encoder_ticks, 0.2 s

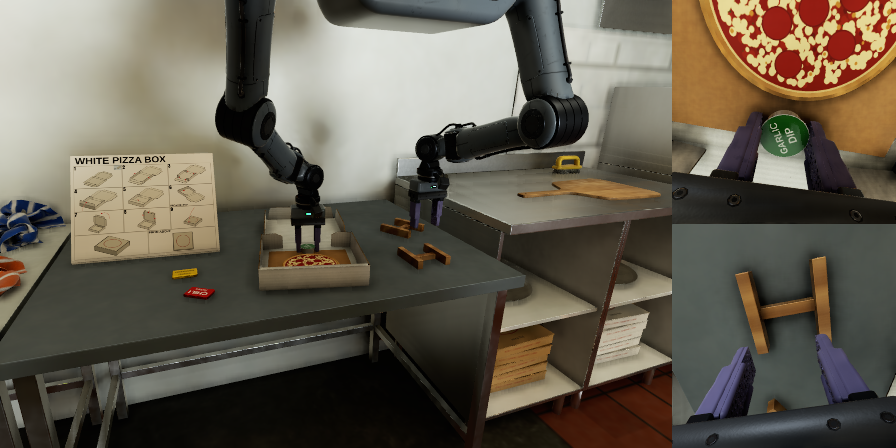R joints -28 4 4 108 -29 -78 27, 251 -253 107, 0 0 -100, 0 100 0, 60. L joints 15 5 -43 60 -33 -63 57, 380 53 23, 0 0 -100, 25 97 0, 42. Torso joints 681. Base. Camera -672 416 461, 87 -37 -31, -39 -92 2
1729,2096,2092,3275,1721,1155,2355,60,2218,2110,1558,2726,1675,1327,2695,42,681,0,0,2048

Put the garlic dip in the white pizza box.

1729,2096,2092,3274,1721,1155,2354,60,2217,2110,1557,2725,1678,1329,2696,57,681,0,0,2048
